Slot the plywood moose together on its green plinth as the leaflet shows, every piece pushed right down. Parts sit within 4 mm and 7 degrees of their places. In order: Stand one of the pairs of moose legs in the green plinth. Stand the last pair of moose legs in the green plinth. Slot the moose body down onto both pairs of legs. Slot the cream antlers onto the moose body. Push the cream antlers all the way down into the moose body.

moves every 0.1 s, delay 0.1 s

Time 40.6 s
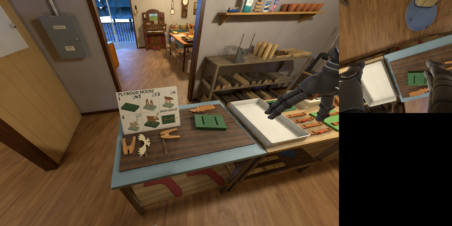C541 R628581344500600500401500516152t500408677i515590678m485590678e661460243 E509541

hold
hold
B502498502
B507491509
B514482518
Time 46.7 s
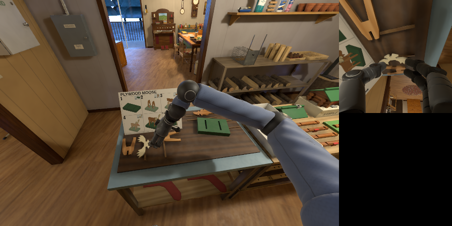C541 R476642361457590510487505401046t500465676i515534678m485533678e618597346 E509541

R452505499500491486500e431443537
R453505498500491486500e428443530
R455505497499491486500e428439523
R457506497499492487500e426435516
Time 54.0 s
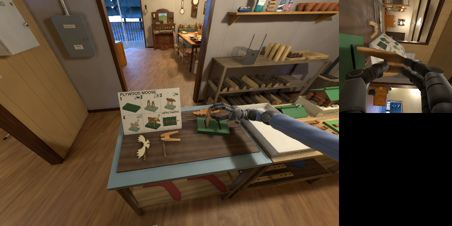C541 R574634410401499512501400500035t500471676i515528678m485528678e679595284 E509541

hold
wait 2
R498498499
R497497499
hold
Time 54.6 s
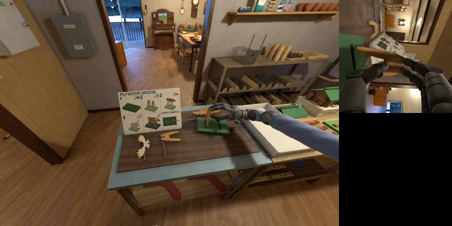C541 R574634410401499512501400500035t500471676i515528678m485528678e679595284 E509541

hold
hold
R499502497500501500500
R499505496
R499507497500501500500
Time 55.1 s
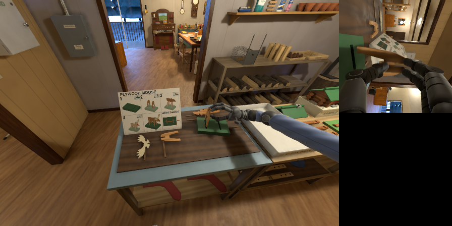C541 R574635409401500513500400500035t500471676i515528678m485528678e679595284 E509541

R499507498
R499506499
R499504499
R498503499
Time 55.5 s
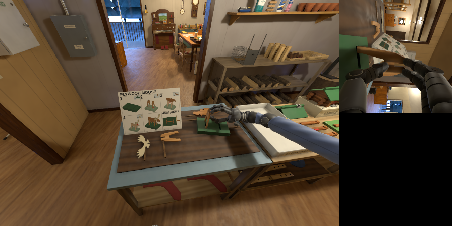C541 R574639409401499513501400500035t500471676i515528678m485528678e678597283 E509541

R499503499499500500500
hold
hold
hold
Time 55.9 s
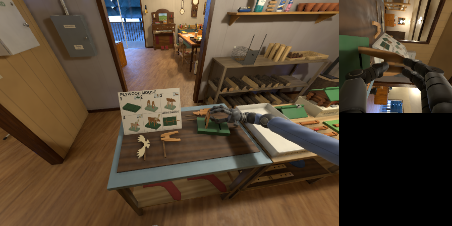C541 R574640409401499513501400501035t500471676i515528678m485528678e678598284 E509541

R499504499500500499500
R499508498e499498504
R499510498499500499500e498500505
R500510498
hold
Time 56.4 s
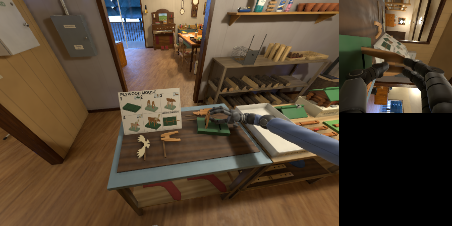C541 R574642409401499513501400500035t500473676i515530679m485530679e678598285 E509541

R500505498
hold
hold
R499499498499500499500t500520492
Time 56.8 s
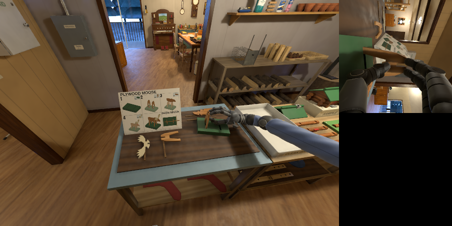C541 R574643409401499513502400500035t500475675i515533679m485533679e677599285 E509541

R498494498500500500500t500513495i500482495m500481495
Rt500500499i500493498m500493498
R498495498t500492501i500502499m500502499
R501496498t500492501i500505500m500505500
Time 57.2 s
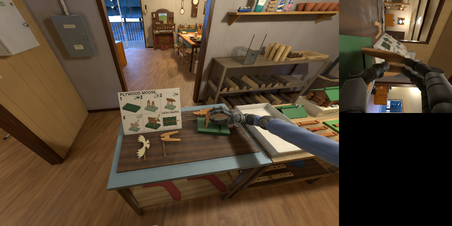C541 R573642409401498513502400500035t500472676i515530679m485530679e677598284 E509541

R505496498t500492501i500506500m500506500
R510496498t500496500i500503500m500503500
R514496497t500499500
R517495497
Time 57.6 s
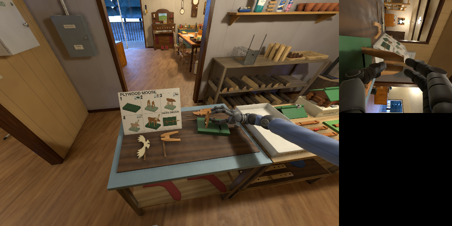C541 R576641408401498513502400501048t500464677i515534678m485534678e679597283 E509541

R518495497t500501500
R511496498
R503498498
hold
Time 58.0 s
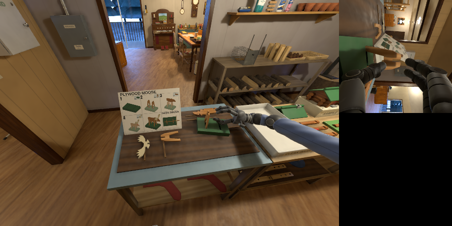C541 R583640407401498513502400501047t500464677i515534678m485534678e680596281 E509541

hold
R498482499500500499500t500501500i500499500m500499500
R496465498500500497500
R489457496501500491500
R481458493500499486500
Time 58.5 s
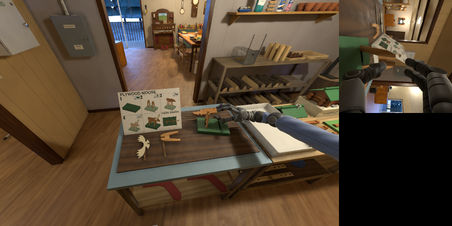C541 R582633407401500513500400501046t500465677i515534678m485534678e682592279 E509541

R475463492500498482500
R468473491500498480500
R463482490500498478500
R455490489500497475500
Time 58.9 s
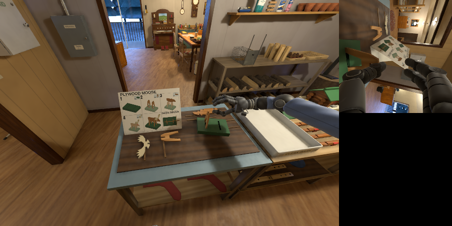C541 R572619404404524512476403500046t500465677i515533678m485533678e685575282 E509541

R447496488500496472500
R440504486500495470500e475463551
R439511486499495470500e466462560
R443515487499496472500e460464561
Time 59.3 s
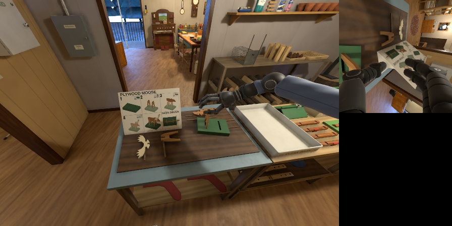C541 R551619399419559507441419498046t500465677i515533678m485533678e678561297 E509541

R448517488499496475500e456469559
R452518488499496477500
R456517490499496479500
R457518490499496481500
